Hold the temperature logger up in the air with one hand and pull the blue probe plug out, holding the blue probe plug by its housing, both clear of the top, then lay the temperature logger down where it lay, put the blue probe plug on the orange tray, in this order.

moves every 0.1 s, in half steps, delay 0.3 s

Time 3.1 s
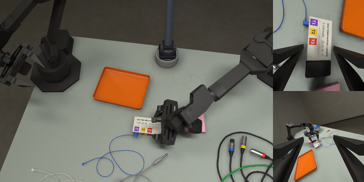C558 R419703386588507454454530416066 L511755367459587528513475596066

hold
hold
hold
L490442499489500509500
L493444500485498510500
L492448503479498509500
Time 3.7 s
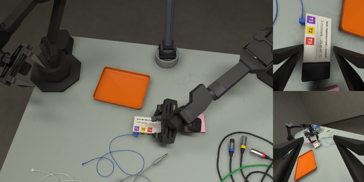C558 R419703386588507454454530416066 L511757369459587529513474596066

L491450504476498511500
L489452502472500511500
L489456502470500512500
L488460500472500511500
L487464499474500512500
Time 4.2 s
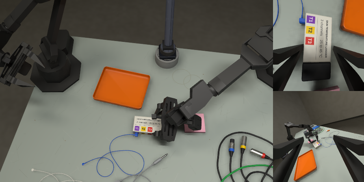C558 R419703386588507454454530416066 L511758369459589522512482598066

L489466498479500511500
L490466495482500512500
hold
hold
hold
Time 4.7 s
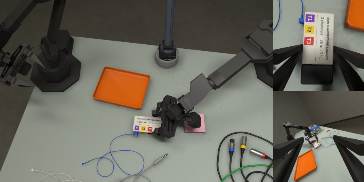C558 R419703386588507454454530416066 L511761370458590510512495599066

hold
L490444495492500510487
hold
hold
hold
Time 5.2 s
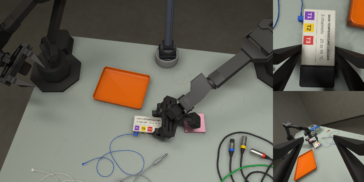C558 R419703386588507454454530416066 L511763370457590507512498599065

R502496499 L490442495494500509490
R512496497505496508500 L488424493492500510500
R528496496516492514495 L486404490492502513500
R553496490529486519500 L487374487489508517500
R571498485541482523494 L485352481487518525500
R587500480551478527500 L487358473481534534500
R596502476555478529495 L490380466477546541500
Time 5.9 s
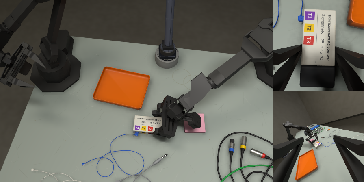C558 R421703386589510455455533417062 L511762370458591507512498599064

R605508468557482532500 L490398463469552548500
R614512462558484534495 L491406460464552552500
R625514457553490537500 L491406460458548553500
R633516455545494540495 L492404458454544554500
R641514456532498539500 L492402458449540554500
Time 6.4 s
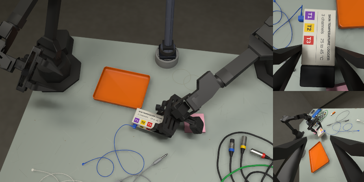C558 R436706382590538476457557430051 L510751367448584512536510593064

R644514457520500535496 L493402457444536553500
R641518461511502524500 L494402454440532551500
R636522464504504517500 L495402456438526547500
R626528471500504507500 L496406460443518541500
R615536478498504501500 L495412467455510534500
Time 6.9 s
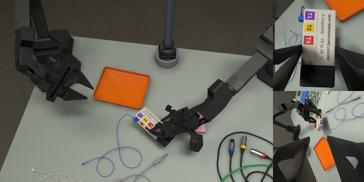C558 R460710374576564495443564450038 L510745360429569512557547568064

R598550486500502500500 L498420478469504525500
R581558493500500500500
R567548493499500498500
R554528491496500498500
R537510490 L498432494
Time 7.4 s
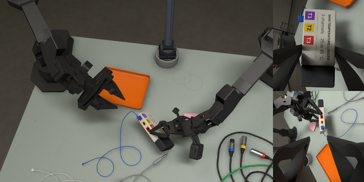C558 R483718370571570495436561453038 L509740354417556504553575540064

hold
hold
hold
hold
R508488495
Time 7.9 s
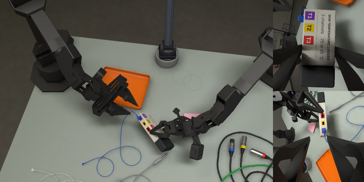C558 R491725369571571495436561453038 L509740353416555504552576539064

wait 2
R501506490498502497494
R495522484499502498490
R491534479499502498500
R491536479
R495524484
hold
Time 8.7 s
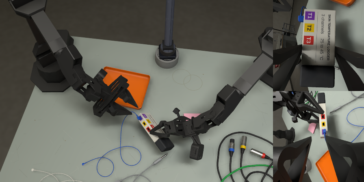C558 R492726368571570495437561452028 L509740353416555503552576539064

hold
R500502496499502498500
hold
hold
hold
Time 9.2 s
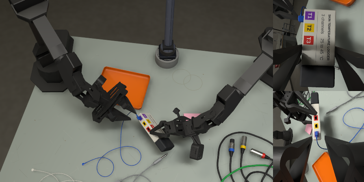C558 R491731366571570495436561452028 L509740353416555503552576539064

R507504500499502498497
R517506501500502496494
R527506497497502495500
R533504493497502495500
R532504491497502495500
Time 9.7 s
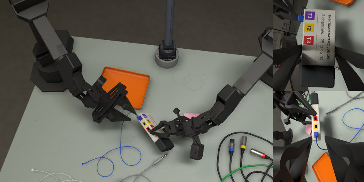C558 R491731365571570494437561452023 L509740353416555503552576539064

R530500490
R522496490
R515492493498500497497
R510490493498500497497
hold
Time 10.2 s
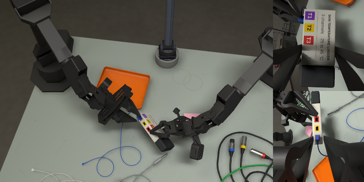C558 R496734365573568493437561452022 L509740353416555503552576539064

hold
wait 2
R508488495496500498481
hold
hold
R506490494
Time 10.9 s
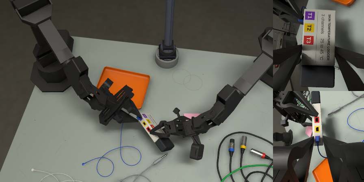C558 R496734365573568493437562452019 L509740353416555503552576539064

R503478493
R496456491494500494500
R490442488491502494500
R485434484
R480426477
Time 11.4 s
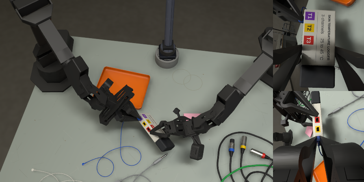C558 R496734365573568493437561452005 L509740353416555503552576539064

R475420473
R469418467
R467416467
R468422466
R473428465
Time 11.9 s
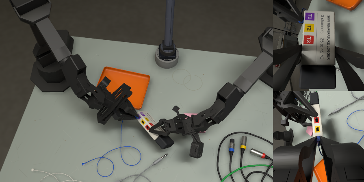C558 R495731365572569495438561451006 L508737354415553503549577541064

hold
hold
hold
R479428464490512492500
R477418460490510492500
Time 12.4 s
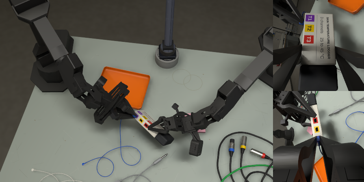C558 R493728364572569497439561450006 L507734355414551503547578542064

R475408454490510492500
R475402450490510492500
R473398448490510492500
R473396448491508494500
R477402458
R489420476
